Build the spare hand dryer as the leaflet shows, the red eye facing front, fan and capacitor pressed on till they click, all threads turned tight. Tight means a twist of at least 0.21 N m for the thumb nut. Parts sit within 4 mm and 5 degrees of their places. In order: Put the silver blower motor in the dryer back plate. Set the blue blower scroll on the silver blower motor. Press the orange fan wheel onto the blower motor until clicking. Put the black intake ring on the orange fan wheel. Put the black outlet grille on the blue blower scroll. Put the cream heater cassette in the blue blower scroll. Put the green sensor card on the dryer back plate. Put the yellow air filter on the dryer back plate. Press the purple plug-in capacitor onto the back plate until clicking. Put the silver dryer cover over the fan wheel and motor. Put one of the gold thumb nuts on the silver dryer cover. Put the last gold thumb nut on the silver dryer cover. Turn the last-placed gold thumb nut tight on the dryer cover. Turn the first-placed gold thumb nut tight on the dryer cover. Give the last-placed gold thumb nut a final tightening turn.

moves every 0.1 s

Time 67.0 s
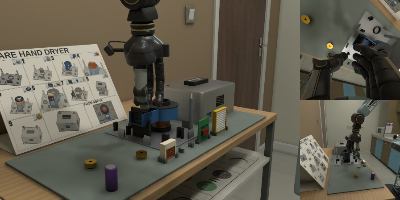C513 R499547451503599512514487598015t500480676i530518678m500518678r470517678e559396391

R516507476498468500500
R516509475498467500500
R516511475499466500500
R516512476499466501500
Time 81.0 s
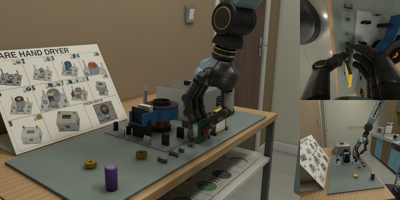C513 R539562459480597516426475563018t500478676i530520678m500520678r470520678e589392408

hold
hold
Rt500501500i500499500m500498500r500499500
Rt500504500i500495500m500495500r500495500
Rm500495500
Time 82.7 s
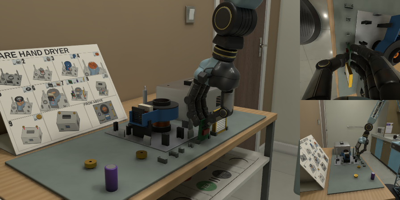C513 R540562459480597516426474563000t500488674i530508677m500508678r470508677e589392408

R504486496500501500500
R502478498500502500500
R493472501499507499500e506490476
R483470505499512499500e499492475
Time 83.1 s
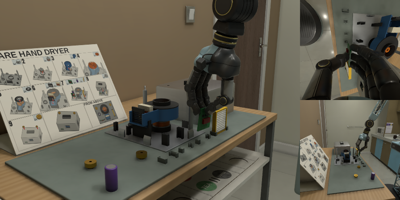C513 R538552459482597517431475568000t500488674i530508677m500508678r470508677e593389400

R475470507498517498500e493495479
R472471507498519498500e490497484
R470473509498521498500
R467478510498523499500
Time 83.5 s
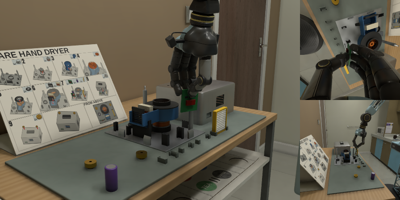C513 R527540462489598519453479586000t500488674i530508677m500508678r470508677e589387392

R464482511498525499500
R460485511497528499500
R456487513497531500500
R453492514497533500500
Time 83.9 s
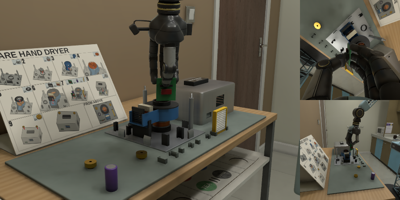C513 R509534468498599517494483598000t500488674i530508677m500508678r470508677e577390394

R452497514497534500500
R452500514497534501500
R452501514497534501500
R457511513498531501500
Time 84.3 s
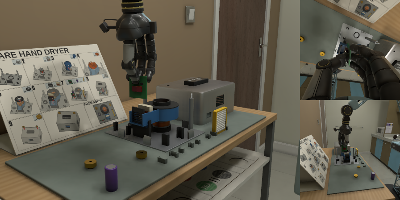C513 R489534474505599511543488590000t500488674i530508677m500508678r470508677e559399401

R463525511499526500500
R474534508499519500500m500478489
R485535505500511501500
R495527503500505501500
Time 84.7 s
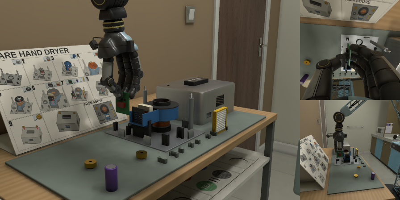C513 R479548477508599508563489577000t500488674i530508677m500508678r470508677e544411407

R498517501
R499509500501501501500
hold
R500500500
